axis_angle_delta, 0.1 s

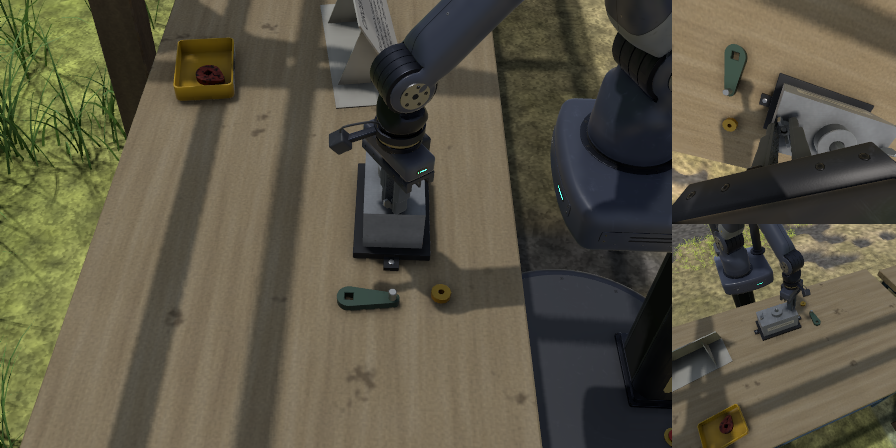R 440 162 108, 1 0 -100, 57 -82 1, 17. Base. Camera 471 964 958, 5 -66 -75, -100 -6 -1

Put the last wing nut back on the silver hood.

position: 0.1 0.0 0.2; rotation: 0.00 0.00 1.00 11.3; gripper: 4.7
base: 0.0 0.0 0.0
